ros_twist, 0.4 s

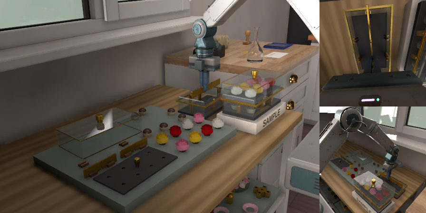R 599 -108 94, 0 0 -100, -100 -1 0, 3. Base. Camera -43 949 480, 59 -72 -35, -78 -62 -4

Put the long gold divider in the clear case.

twist: {linear: {x: 0.001, y: 0.000, z: -0.015}, angular: {x: 0.00, y: 0.00, z: 0.00}}
gripper: {position: 0.000}
cmd_vel: {linear: {x: 0.000, y: 0.000}, angular: {z: 0.000}}
